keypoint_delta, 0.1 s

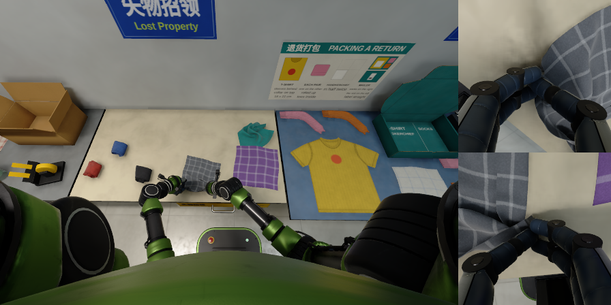R -61 921 276, 1 96 28, 100 0 -4, 0, tips 0 -6 145, 12 4 147, -12 2 145. L -245 920 283, 12 97 20, 61 -23 76, 0, tips 0 4 144, 12 -2 146, -12 -3 147. Base. Head 0 62. Camera 1755, 0 88 47, 100 0 0

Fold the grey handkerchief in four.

R500506491499501499499501499t500529481i500477486m500479488 L499507492502499499502499499t500472481i500524485m500524486 B500500500 E501500
